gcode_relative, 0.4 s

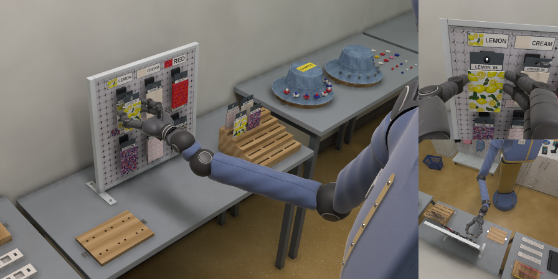R 960 -583 1130, 89 -46 0, -46 -89 -1, 72, tips 0 -53 177, 15 42 178, -15 42 178. Base. Camera 221 834 2076, 26 -79 -56, -94 -34 5

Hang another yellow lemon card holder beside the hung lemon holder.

G91 G1 X24.0 Y-11.8 Z-6.5 A0.0 B0.0 C0.0 S58.0
